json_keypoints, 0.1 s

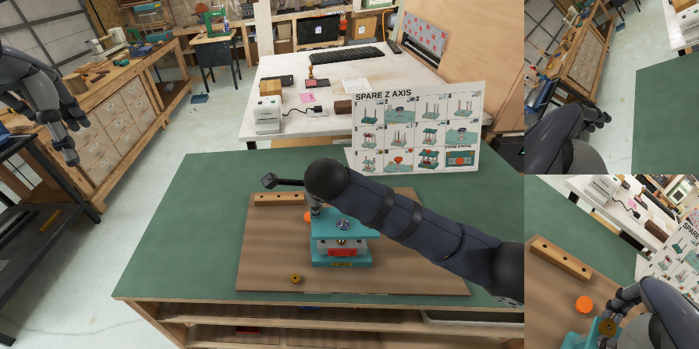R 525 -151 169, 1 0 -100, 80 -60 1, 18, tips 15 31 124, 24 63 125, 6 63 125, -10 42 56, -22 42 51. L 584 223 497, 0 0 -100, -100 0 0, 96, tips 15 12 123, 21 -106 124, 4 -106 125, -13 -107 122, -28 -104 102. Base. Camera 188 97 646, 72 -26 -64, -44 -89 -13
{"right": {"points": [523.8, -151.1, 288.7, 510.1, -139.5, 168.6, 540.1, -162.1, 168.9], "thumb": [15.4, 30.5, 124.0], "index": [23.6, 62.9, 124.9], "middle": [6.2, 63.2, 124.8], "ring": [-10.4, 42.3, 56.1], "little": [-21.9, 41.6, 50.8]}, "left": {"points": [584.0, 223.1, 616.8, 525.9, 222.9, 496.8, 641.9, 223.0, 496.7], "thumb": [15.1, 12.0, 123.1], "index": [21.1, -105.7, 124.2], "middle": [4.0, -106.2, 125.3], "ring": [-12.5, -106.9, 121.5], "little": [-28.1, -104.4, 102.2]}, "base": [0.0, 0.0, 0.000]}

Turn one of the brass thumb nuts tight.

{"right": {"points": [525.1, -151.2, 288.8, 516.8, -144.2, 168.8, 533.5, -159.7, 168.9], "thumb": [15.4, 39.5, 122.0], "index": [22.6, 58.9, 123.9], "middle": [6.1, 58.6, 123.1], "ring": [-10.7, 42.6, 55.9], "little": [-21.1, 41.7, 51.3]}, "left": {"points": [583.7, 221.8, 616.9, 525.6, 221.7, 496.9, 641.6, 221.7, 496.9]}, "base": [0.1, -0.1, 0.000]}
